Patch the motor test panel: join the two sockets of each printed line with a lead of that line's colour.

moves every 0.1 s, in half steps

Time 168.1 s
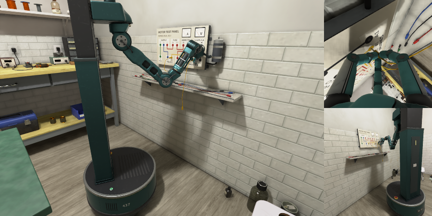C522 R559530576498555584416544469006t500491649i511506651m489507651e503557517

hold
hold
hold
hold
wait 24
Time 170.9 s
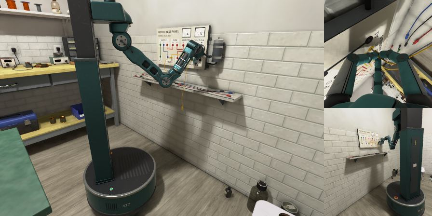C522 R559530576498555584416544469006t500491649i511506651m489507651e503557517

R507498504510512492500
R513496506517524485500
R507496504515518488500t500501500i494497497
Rt500502499i493496496m507496496
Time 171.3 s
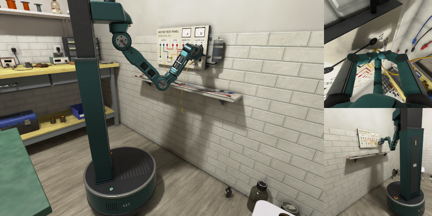C522 R561529577511547587417552482001t500491649i508504649m492505649e498562517

R502500501t500503499i494497497m506497497
Rt500498502i502501502m498501502
Rt500498504i502501504m498501504
Rt500499503
